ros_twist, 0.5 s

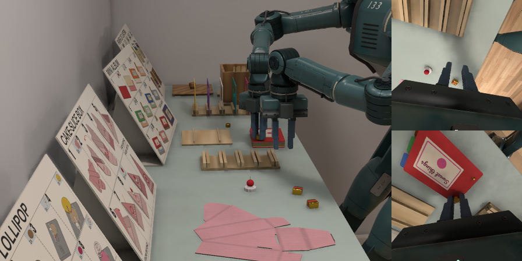R 412 -19 37, 0 1 -100, -75 66 1, 14. L 384 235 90, -1 1 -100, -100 -1 1, 25. Base. Camera 644 1780 597, -3 -96 -29, -100 3 -2

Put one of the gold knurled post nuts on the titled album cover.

right_twist: {linear: {x: 0.000, y: 0.000, z: -0.008}, angular: {x: 0.00, y: 0.00, z: -0.69}}
right_gripper: {position: 0.009}
left_twist: {linear: {x: 0.000, y: 0.000, z: 0.000}, angular: {x: 0.00, y: 0.00, z: 0.00}}
left_gripper: {position: 0.025}
cmd_vel: {linear: {x: 0.000, y: 0.000}, angular: {z: 0.000}}
